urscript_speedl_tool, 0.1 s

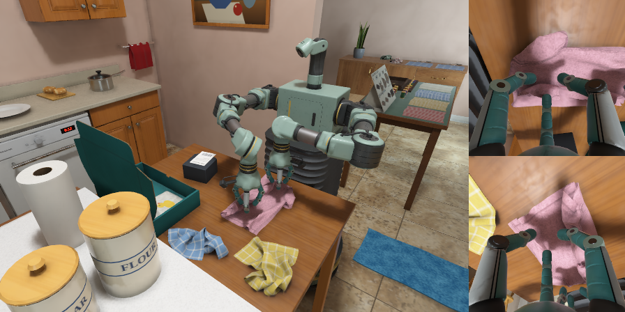R 38 642 771, 0 100 0, 14 0 99, 40, tips 0 -28 147, 24 14 146, -24 14 146. L 167 635 896, 0 100 0, -14 0 -99, 40, tips 0 28 147, 24 -14 146, -24 -14 146. Base. Camera 710, -1 50 87, 100 1 0

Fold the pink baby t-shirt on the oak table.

speedl(in_tool([-0.008, -0.022, -0.011, 0.01, -0.01, -0.43]), a=5) # right
rq_move(203) # right
set_thumb([0.000, 0.050, -0.020]) # right
set_index([-0.060, -0.030, -0.020]) # right
set_middle([0.060, -0.030, -0.020]) # right
speedl(in_tool([0.027, 0.006, -0.001, -0.01, 0.01, -0.43]), a=5) # left
rq_move(183) # left
set_thumb([0.000, 0.000, 0.000]) # left
set_index([0.000, 0.000, 0.000]) # left
set_middle([0.000, 0.000, 0.000]) # left
set_base([0.000, 0.000, 0.00])
